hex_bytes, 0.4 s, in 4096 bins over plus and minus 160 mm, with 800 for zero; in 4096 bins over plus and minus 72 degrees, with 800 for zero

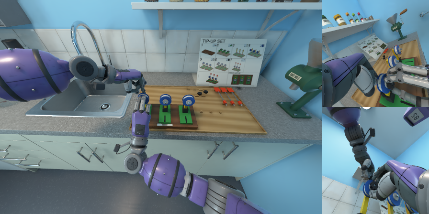R -80 303 339, 4 -2 100, 16 -99 -3, 30, tips 15 24 124, 24 69 125, 7 70 126, -10 40 64. L -80 281 386, 33 93 14, -74 35 -58, 0, tips 21 -44 80, 17 -51 125, 6 -44 74, -10 -40 66. Base. Head 2 44. Camera 425, 0 69 72, 100 0 0

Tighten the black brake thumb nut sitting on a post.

7FA8008087FC7F8370AF4800800800800800800800800800800800800800800800800800800FFF800800800800800800800800800800800800800800800800800
